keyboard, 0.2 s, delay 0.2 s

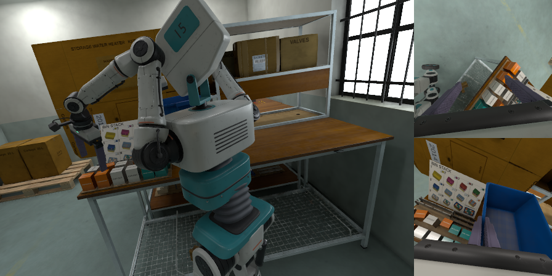R -283 144 1051, -14 71 69, 93 -15 34, 9. L -516 291 733, -23 94 24, -79 -33 51, 128. Base. Camera 1430, -5 33 94, 99 14 0

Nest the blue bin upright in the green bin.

R> a1 x9 B 3 0 -3.4
